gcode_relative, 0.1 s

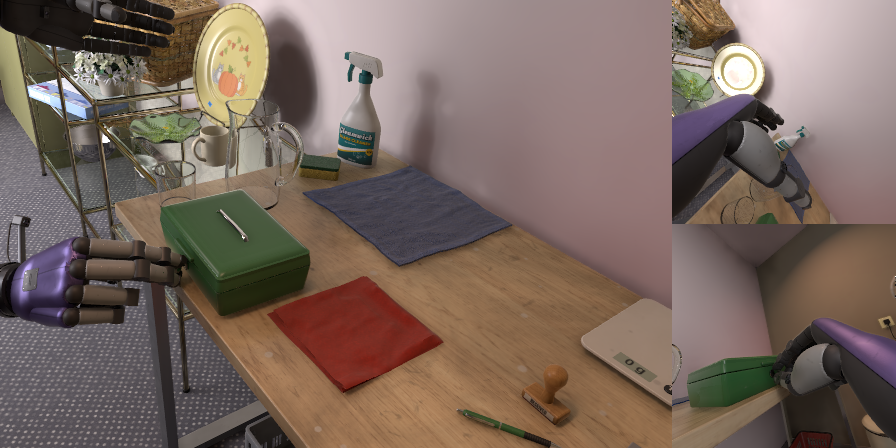R 771 53 28, 98 0 -20, 15 -68 71, 0, tips 27 73 217, 42 96 220, 10 87 215, -17 74 98, -39 73 89. L 757 434 357, 88 -46 -11, -43 -88 21, 168, tips 26 18 216, 37 -182 218, 7 -183 219, -22 -184 213, -49 -181 180. Camera 777 -761 610, 28 81 -51, 96 -28 8

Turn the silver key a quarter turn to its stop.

T1 G91 G1 X0.4 Y-0.9 Z0.9 A-3.6 B-1.2 C1.2 S0.0
T1 M100 (thumb) -0.1 3.1 -1.0
T1 M100 (index) -1.1 -0.9 -1.0
T1 M100 (middle) -0.3 -1.2 0.0
